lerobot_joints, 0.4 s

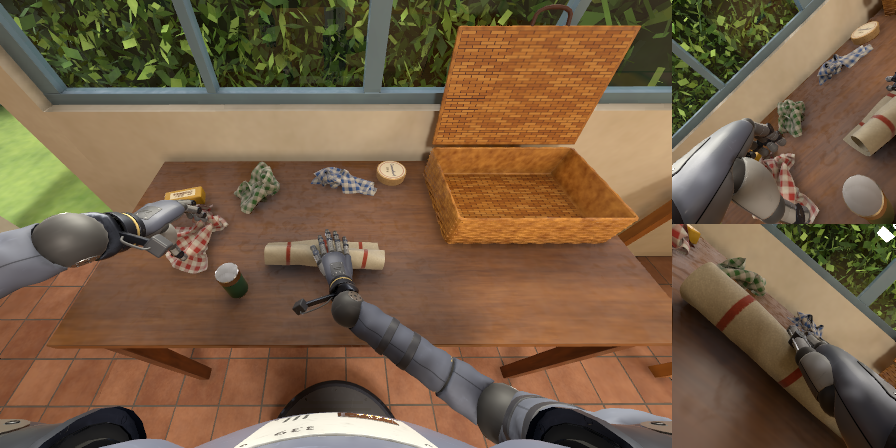R joints 9 12 -55 97 -35 -53 62, 482 22 -5, 39 9 -92, 90 16 40, 25, tips 52 107 72, 28 139 101, 4 154 101, -18 145 97, -40 123 85. L joints 11 89 -29 132 40 -43 54, 451 319 204, 17 -3 -99, -97 17 -17, 80, tips 15 1 125, 21 -94 125, 4 -94 125, -13 -95 122, -27 -93 108. Torso joints 759. Base. Head 0 52. Camera 123 0 664, 62 0 -79, 0 -100 0
{"right_j1.pos": 9.4, "right_j2.pos": 12.2, "right_j3.pos": -55.2, "right_j4.pos": 96.8, "right_j5.pos": -35.0, "right_j6.pos": -53.0, "right_j7.pos": 62.4, "right_grip.pos": 26, "right_thumb_x.pos": 51.9, "right_thumb_y.pos": 106.7, "right_thumb_z.pos": 71.5, "right_index_x.pos": 28.0, "right_index_y.pos": 139.0, "right_index_z.pos": 101.2, "right_middle_x.pos": 4.4, "right_middle_y.pos": 153.7, "right_middle_z.pos": 101.5, "right_ring_x.pos": -17.6, "right_ring_y.pos": 144.9, "right_ring_z.pos": 97.4, "right_little_x.pos": -40.2, "right_little_y.pos": 122.6, "right_little_z.pos": 85.3, "left_j1.pos": 11.1, "left_j2.pos": 88.6, "left_j3.pos": -28.5, "left_j4.pos": 132.4, "left_j5.pos": 40.2, "left_j6.pos": -43.1, "left_j7.pos": 53.8, "left_grip.pos": 83, "left_thumb_x.pos": 15.2, "left_thumb_y.pos": 0.9, "left_thumb_z.pos": 124.6, "left_index_x.pos": 21.0, "left_index_y.pos": -94.2, "left_index_z.pos": 125.4, "left_middle_x.pos": 4.1, "left_middle_y.pos": -94.1, "left_middle_z.pos": 125.3, "left_ring_x.pos": -12.6, "left_ring_y.pos": -95.0, "left_ring_z.pos": 121.7, "left_little_x.pos": -27.0, "left_little_y.pos": -92.8, "left_little_z.pos": 107.8, "t1.pos": 759.3, "forward.pos": 0.0, "left.pos": 0.0, "turn_left.pos": 0.0, "pan.pos": 0.1, "tilt.pos": 52.0}

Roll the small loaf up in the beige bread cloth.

{"right_j1.pos": 11.0, "right_j2.pos": 11.4, "right_j3.pos": -55.0, "right_j4.pos": 94.2, "right_j5.pos": -33.3, "right_j6.pos": -53.0, "right_j7.pos": 60.9, "right_grip.pos": 33, "right_thumb_x.pos": 58.6, "right_thumb_y.pos": 101.7, "right_thumb_z.pos": 76.5, "right_index_x.pos": 26.9, "right_index_y.pos": 142.7, "right_index_z.pos": 97.1, "right_middle_x.pos": 4.4, "right_middle_y.pos": 153.5, "right_middle_z.pos": 101.6, "right_ring_x.pos": -17.4, "right_ring_y.pos": 144.2, "right_ring_z.pos": 98.1, "right_little_x.pos": -39.8, "right_little_y.pos": 122.2, "right_little_z.pos": 85.7, "left_j1.pos": 11.2, "left_j2.pos": 88.3, "left_j3.pos": -28.5, "left_j4.pos": 132.1, "left_j5.pos": 40.7, "left_j6.pos": -43.1, "left_j7.pos": 53.2, "left_grip.pos": 84, "left_thumb_x.pos": 15.4, "left_thumb_y.pos": 0.6, "left_thumb_z.pos": 124.5, "left_index_x.pos": 20.9, "left_index_y.pos": -94.1, "left_index_z.pos": 125.3, "left_middle_x.pos": 4.1, "left_middle_y.pos": -94.8, "left_middle_z.pos": 125.3, "left_ring_x.pos": -12.4, "left_ring_y.pos": -94.4, "left_ring_z.pos": 121.6, "left_little_x.pos": -27.6, "left_little_y.pos": -95.7, "left_little_z.pos": 106.5, "t1.pos": 758.8, "forward.pos": 0.0, "left.pos": 0.0, "turn_left.pos": 0.0, "pan.pos": 0.0, "tilt.pos": 52.0}
